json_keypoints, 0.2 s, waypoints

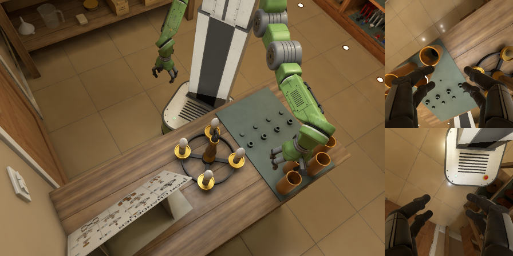R 173 -184 702, 0 0 -100, -8 100 0, 70, tips 18 -43 147, 18 43 147, -18 43 147, -18 -43 147. L 529 510 1062, -1 -1 -100, 44 -90 0, 56, tips 18 36 147, 18 -36 146, -18 -36 147, -18 36 147. Base. Camera 1071 335 2029, -45 -16 -88, -46 88 8
{"right": {"points": [172.7, -183.5, 821.9, 176.6, -228.8, 702.1, 169.2, -139.2, 701.7], "thumb": [18.4, -43.3, 146.9], "index": [18.4, 42.6, 146.8], "middle": [-18.4, 42.6, 146.8], "ring": [-18.4, -42.6, 146.8]}, "left": {"points": [529.6, 511.2, 1182.4, 545.6, 476.2, 1062.5, 512.1, 544.7, 1062.3], "thumb": [18.5, 36.2, 146.8], "index": [18.4, -36.1, 146.4], "middle": [-18.4, -36.1, 147.0], "ring": [-18.4, 35.9, 146.8]}, "base": [0.0, 0.0, 0.000]}

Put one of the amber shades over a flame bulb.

{"right": {"points": [172.5, -183.7, 821.9, 176.4, -229.0, 702.1, 169.1, -139.2, 701.8], "thumb": [18.4, -43.2, 146.9], "index": [18.4, 42.9, 146.8], "middle": [-18.4, 42.9, 146.8], "ring": [-18.4, -42.9, 146.8]}, "left": {"points": [530.3, 558.9, 1165.2, 546.6, 523.8, 1045.3, 514.1, 593.3, 1045.1], "thumb": [18.5, 36.5, 146.8], "index": [18.4, -36.6, 146.5], "middle": [-18.4, -36.6, 147.0], "ring": [-18.4, 36.4, 146.9]}, "base": [0.1, 0.1, 0.000]}
